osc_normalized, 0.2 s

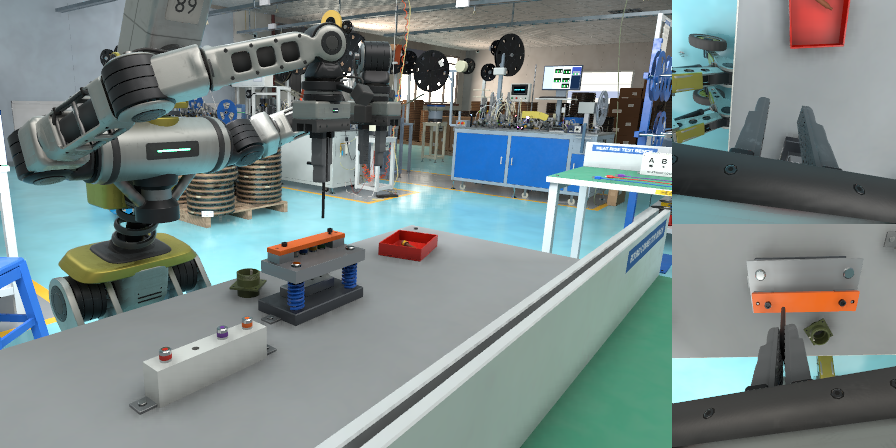R 455 66 1020, 0 0 -100, 20 -98 0, 5. L 375 310 1021, 0 0 -100, 100 -1 0, 30. Base. Camera 1032 -566 1143, -63 74 -24, 75 66 2

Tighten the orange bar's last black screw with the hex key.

[0.000, 0.075, 0.007, 0.000, 0.002, 0.598, 1.00, 0.000, 0.000, 0.000, 0.000, 0.000, 0.000, 0.46, 0.000, 0.000, 0.000]
